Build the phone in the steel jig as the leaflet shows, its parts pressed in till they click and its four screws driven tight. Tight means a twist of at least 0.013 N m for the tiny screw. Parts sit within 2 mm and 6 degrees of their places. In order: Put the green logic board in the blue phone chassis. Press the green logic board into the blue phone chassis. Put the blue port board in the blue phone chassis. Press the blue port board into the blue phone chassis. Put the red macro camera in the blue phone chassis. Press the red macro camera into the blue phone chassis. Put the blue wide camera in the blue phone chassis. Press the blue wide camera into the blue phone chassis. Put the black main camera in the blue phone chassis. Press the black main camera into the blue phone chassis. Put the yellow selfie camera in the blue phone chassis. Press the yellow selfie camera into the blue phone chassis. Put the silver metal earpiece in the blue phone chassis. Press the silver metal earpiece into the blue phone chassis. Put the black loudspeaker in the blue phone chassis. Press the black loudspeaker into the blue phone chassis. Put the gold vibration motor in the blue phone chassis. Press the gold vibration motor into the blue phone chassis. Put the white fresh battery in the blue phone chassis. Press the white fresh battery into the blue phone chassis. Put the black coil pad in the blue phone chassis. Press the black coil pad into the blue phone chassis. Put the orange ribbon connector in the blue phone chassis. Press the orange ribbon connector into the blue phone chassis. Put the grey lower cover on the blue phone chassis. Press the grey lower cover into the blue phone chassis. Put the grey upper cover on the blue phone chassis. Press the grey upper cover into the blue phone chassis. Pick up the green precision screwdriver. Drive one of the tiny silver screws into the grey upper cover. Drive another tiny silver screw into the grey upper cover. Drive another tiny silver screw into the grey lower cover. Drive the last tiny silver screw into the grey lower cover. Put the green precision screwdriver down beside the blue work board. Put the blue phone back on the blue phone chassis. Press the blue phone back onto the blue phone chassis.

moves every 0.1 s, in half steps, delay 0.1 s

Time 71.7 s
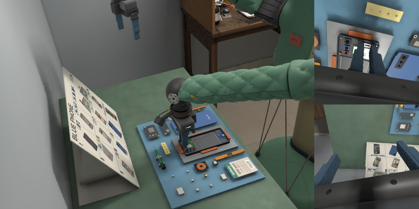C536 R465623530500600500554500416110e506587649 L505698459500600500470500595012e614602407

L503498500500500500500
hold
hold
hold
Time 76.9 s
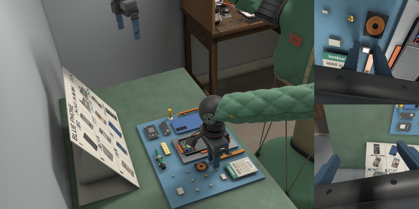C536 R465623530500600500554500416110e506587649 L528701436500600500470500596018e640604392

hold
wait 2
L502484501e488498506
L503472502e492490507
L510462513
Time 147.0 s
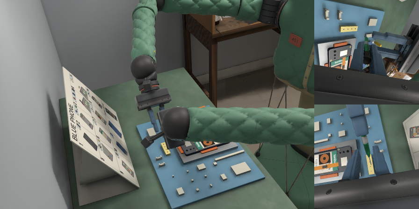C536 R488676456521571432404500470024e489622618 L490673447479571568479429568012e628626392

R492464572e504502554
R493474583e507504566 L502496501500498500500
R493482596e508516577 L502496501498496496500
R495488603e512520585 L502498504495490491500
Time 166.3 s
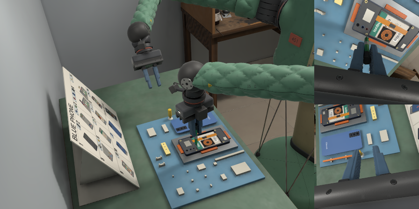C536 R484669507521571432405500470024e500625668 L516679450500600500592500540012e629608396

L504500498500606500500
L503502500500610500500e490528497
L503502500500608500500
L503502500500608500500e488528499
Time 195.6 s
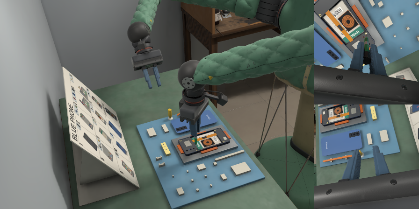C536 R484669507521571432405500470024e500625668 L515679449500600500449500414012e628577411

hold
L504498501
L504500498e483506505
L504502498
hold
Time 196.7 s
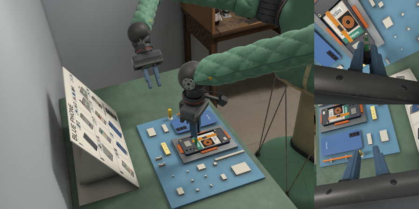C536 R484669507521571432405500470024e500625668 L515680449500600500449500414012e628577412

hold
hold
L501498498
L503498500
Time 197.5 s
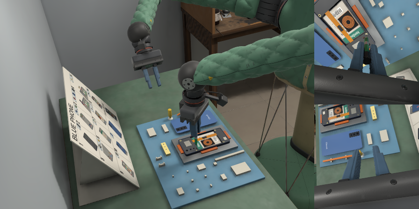C536 R484669507521571432405500470024e500625668 L515680450500600500449500414012e628577412

L502498501
hold
L503498500
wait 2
L503500500
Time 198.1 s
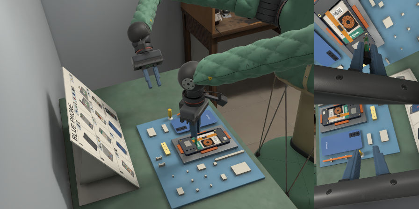C536 R484669507521571432405500470024e500625668 L515680450500600500449500414012e628577412

L503502500500502500500
L503502500500518500500
L503502500500540500500e489526491
L503502500502570501500
L503502500502594501500e491548475
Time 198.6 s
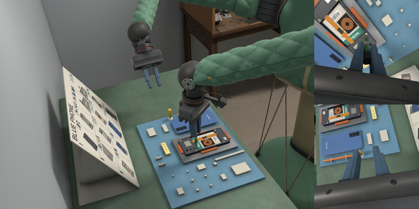C536 R484669507521571432405500470024e500625668 L515680450500600499437500422012e628578411

L504502498500604500500
L504502498500608500500e489550476
L504502498500604500500
L503502500500606500500e489546481
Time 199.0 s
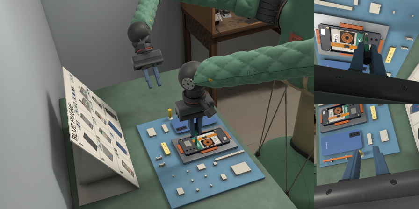C536 R484669507521571432405500470024e500625668 L515680450500600500401500486012e629586405

L503502500500608500500
L503502500500608500500e488546486
L503502500500608500500
L503502500500606500500e486540489
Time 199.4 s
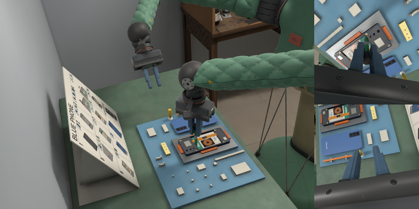C536 R484669507521571432405500470024e500625668 L515680450500600500421500561012e630594401

L503502500501604498500
L504502498500606500500e487540490
L504502498500608500500
L503502500500604500500e488536493
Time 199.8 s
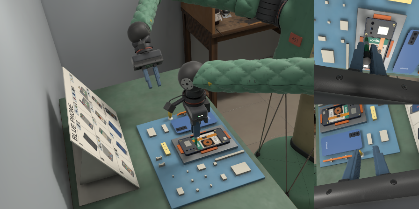C536 R484669507521571432405500470024e500625668 L515680450500600500490500599012e630601398

L503502500500606500500
L503502500500608500500e489532494
L503502500500608500500
L503502500500604500500e488532496
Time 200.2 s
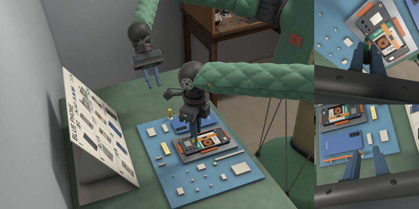C536 R484669507521571432405500470024e500625668 L515680450500600500565500576012e629606396

L503502500500606500500
L504502498500606500500e491530495
L504502498502604501500
L503502500500606500500e488526499
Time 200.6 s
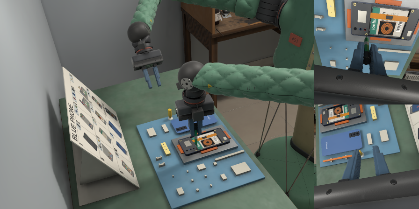C536 R484669507521571432405500470024e500625668 L515680450500600500600500507012e629611395

L503502500500606500500
L501502498500606500500e488528499
L502502497500608500500
L503502500500606500500e488528499
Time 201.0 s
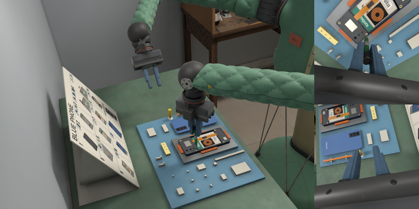C536 R484669507521571432405500470024e500625668 L515680450500600500574500433012e629615394

L503502500500606500500e490522500
L503502500500600500500
L503502500502560501500
hold
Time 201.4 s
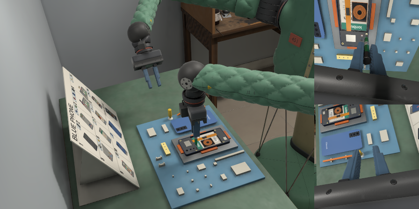C536 R484669507521571432405500470024e500625668 L515680450500600499506499400012e629619393

L503502500500504500500
hold
L503500500
L503496500
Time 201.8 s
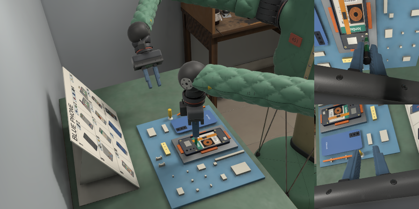C536 R484669507521571432405500470024e500625668 L515680450500600500496500400012e629620393

L503490500500498500500
L503490500500484500500e491496505
L503490500500466500500e491494505
L503490500500436500500e489492507
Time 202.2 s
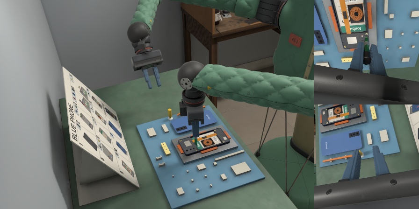C536 R484669507521571432405500470024e500625668 L515680450501600500501500400012e629619393

L504494501499408502500e489492507
L503498500499396502500e489492507
L501498498500396500500
L503498500500396500500e488492509
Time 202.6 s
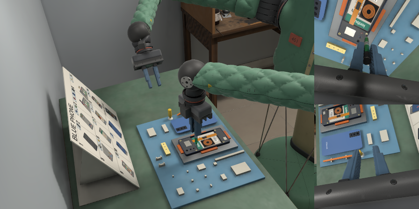C536 R484669507521571432405500470024e500625668 L515679450500600500560500420012e629616394

L504498498500396500500e491488508
L503496500500396500500e491486508
L503496500500394500500
L503496500500392500500e490486510
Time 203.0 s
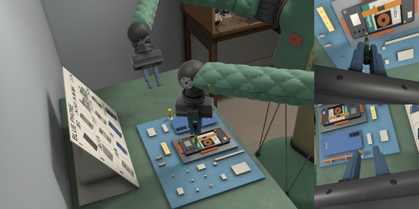C536 R484669507521571432405500470024e500625668 L515679450500600500599500486012e629612395

L503498500500394500500
L503496500500392500500e490486510
L503498500500394500500e493482509
L503498500500394500500
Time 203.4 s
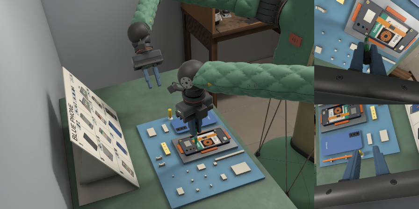C536 R484669507521571432405500470024e500625668 L515679450500600500578500563012e629607396

L503496500500394500500e491482511
L503496500500396500500
L503496500500396500500e487482513
L503498500500394500500
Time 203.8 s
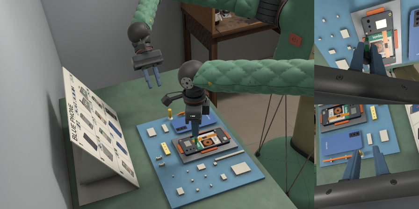C536 R484669507521571432405500470024e500625668 L515679450500600500508500600012e630601398

L503496500500396500500e488480516
L503496500499396502500
L503496500499394502500e486478517
L503498500500394500500e485474519
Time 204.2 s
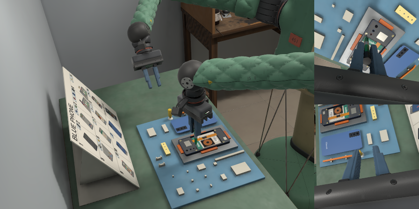C536 R484669507521571432405500470024e500625668 L515679450500600500434500575012e630595401

L503496500500394500500
L503496500500394500500e486476522
L504498498500392500500
L503496500499394502500e483472525
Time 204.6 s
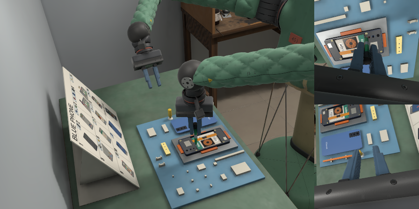C536 R484669507521571432405500470024e500625668 L515679450500600500400500504012e629587405

L503496500500396500500e482468529
L503496500500396500500
L503496500499402502500e481474528
L503496500499436502500
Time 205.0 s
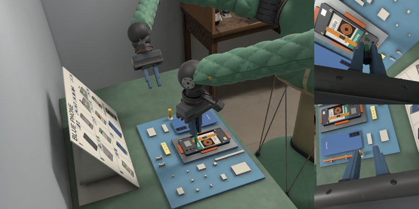C536 R484669507521571432405500470024e500625668 L515679450500600500427500431012e628579410

hold
hold
hold
L503500500
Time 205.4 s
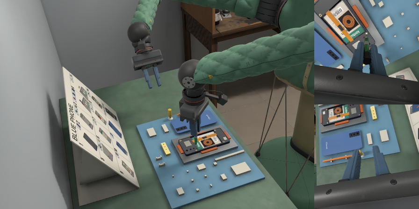C536 R484669507521571432405500470024e500625668 L515679450500600499449499414012e628576413

L504502501
L504502501
L504502498
hold
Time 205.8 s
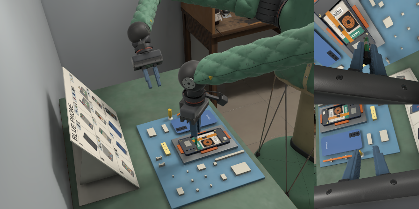C536 R484669507521571432405500470024e500625668 L515680450500600499449499414012e628576413

L503500500500498500500
hold
hold
L501498498
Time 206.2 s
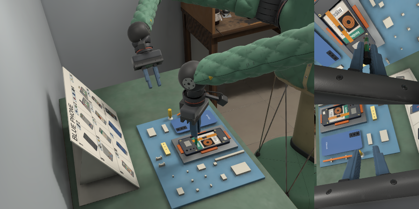C536 R484669507521571432405500470024e500625668 L516680450500600499450499413012e628576413

hold
hold
L506496499
L504496498
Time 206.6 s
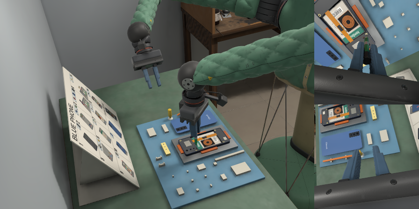C536 R484669507521571432405500470024e500625668 L515680450500600500450500413012e628576413

hold
hold
L502498501
L503498500
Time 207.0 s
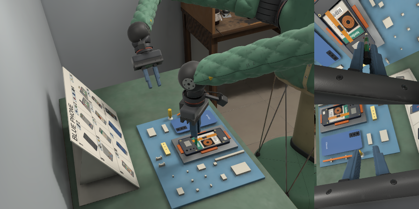C536 R484669507521571432405500470024e500625668 L515680450500600500450500413012e628576412

hold
hold
L502498501
hold
L503498500
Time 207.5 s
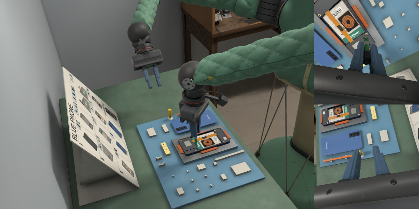C536 R484669507521571432405500470024e500625668 L515680450500600499450500413012e628576412

hold
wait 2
L506498499
L504498498
L501498498
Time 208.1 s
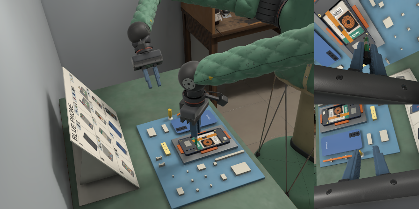C536 R484669507521571432405500470024e500625668 L516680450500600499450499414012e628576412

hold
L504498501
hold
L504498498
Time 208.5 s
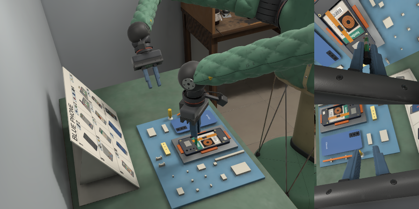C536 R484669507521571432405500470024e500625668 L516680450500600499450499413012e628576412

L501498498
hold
L503498500
L506498499
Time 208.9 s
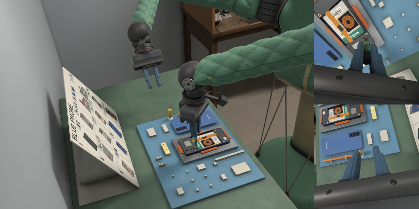C536 R484669507521571432405500470024e500625668 L515680450500600500450500413012e628577412

hold
L503500500
hold
hold
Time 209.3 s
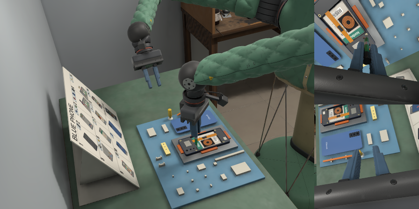C536 R484669507521571432405500470024e500625668 L516680450500600499450500413012e628576412

L503504500
L503506500500504500500
L503508500500520500500e484520498
L503508500502540501500e486528492
L503508500502568501500e488542480
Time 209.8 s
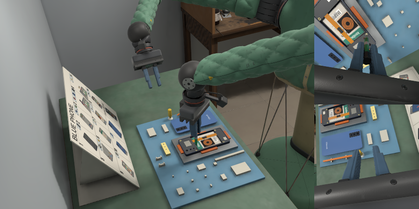C536 R484669507521571432405500470024e500625668 L516680450500600499441499419012e628577412

L504508498500594500500e488552473
L504508498501604498500e488554473
L503508500501604498500e487554477
L503508500500604500500e485552480
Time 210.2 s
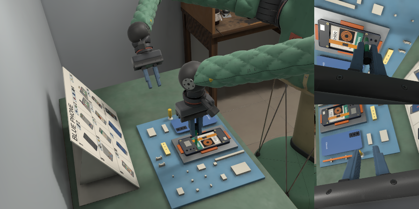C536 R484669507521571432405500470024e500625667 L515680450500600500403500475012e629584407

L503508500500606500500e489552479
L503508500500608500500e488550480
L503508500500606500500e488548483
L504508498500606500500e488546486
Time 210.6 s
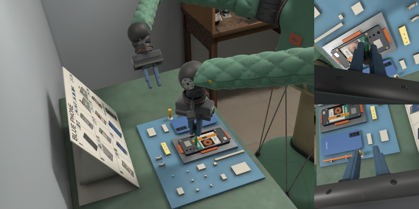C536 R484669507521571432405500470024e500625668 L515680450500600500415500552012e629592403

L504508498500606500500e487544487
L503508500500606500500e487544487
L503508500501606498500e486542489
L503508500501606498500e486540492
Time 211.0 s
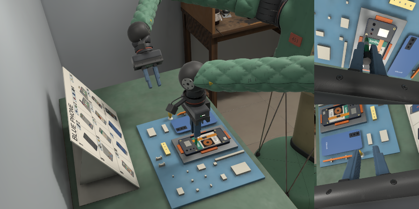C536 R484669507521571432405500470024e500625668 L515680450499600500477500597012e630598399

L503506500500606500500e486540492
L506506499500604500500
L506506499500606500500e488538493
L503506500500606500500e488532496
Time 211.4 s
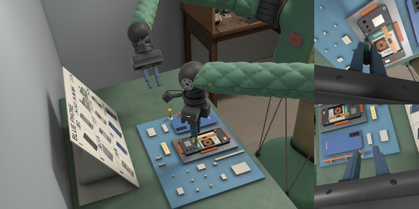C536 R484669507521571432405500470024e500625668 L515680450500600500553500585012e630605397

L503506500500606500500
L503506500500604500500e485534496
L503506500500606500500e487530497
L503506500500606500500
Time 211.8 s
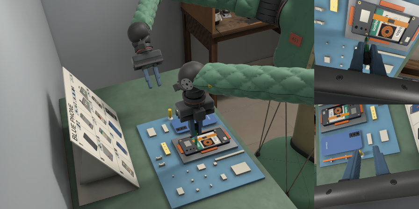C536 R484669507521571432405500470024e500625668 L515680450500600500598500522012e629610395

L503506500500606500500e487534497
L504506498500606500500e488526499
L504506498500598500500
L504506498500562500500
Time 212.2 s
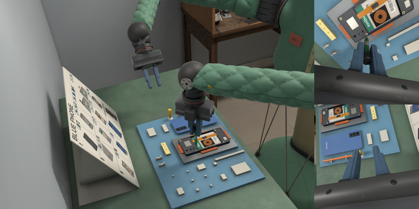C536 R484669507521571432405500470024e500625668 L515680450500600500584500446012e629614394

hold
L503506500500504500500
L503506500500502500500
hold
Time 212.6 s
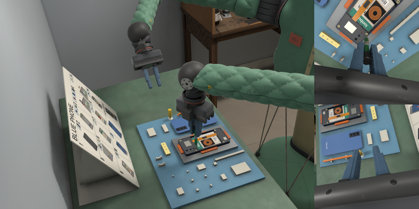C536 R484669507521571432405500470024e500625668 L515680450500600500573500432012e629616394

hold
L503506500500544500500e492514501
L503506500500588500500e490522500
L504506498500602500500e491526498
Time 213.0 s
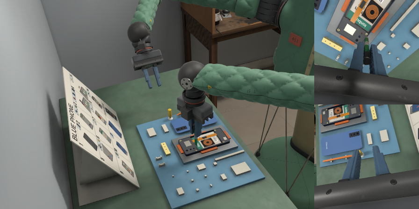C536 R484669507521571432405500470024e500625668 L515680450500600499555499417012e629616394

L504506498500596500500
L503506500500562500500e489520501
hold
hold
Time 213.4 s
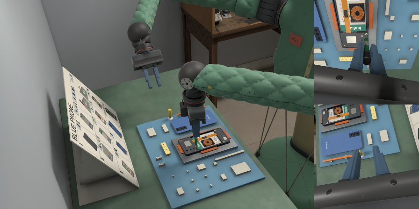C536 R484669507521571432405500470024e500625668 L516680450500600499504499400012e629619393

L503506500500502500500
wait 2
L503504500
L503500500
L503494500
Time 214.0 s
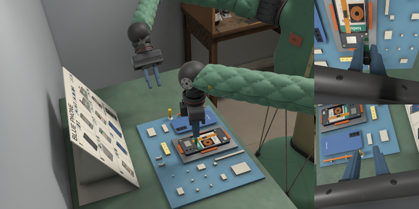C536 R484669507521571432405500470024e500625668 L515680450500600499503499400012e629619393

L503486500502498501500
L499480502502486501500
L492474504500472500500
L482480506500454500500e471486518
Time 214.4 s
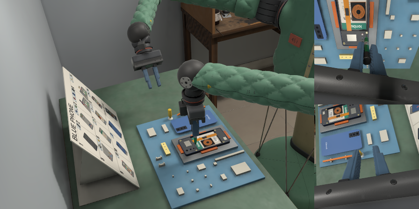C536 R484669507521571432405500470024e500625668 L515678450500600500510500401012e629618393

L474488507500436500500e466486521
L468490508500420500500e457492525
L461494510500408500500e455492528
L459494511499400502500e448490533
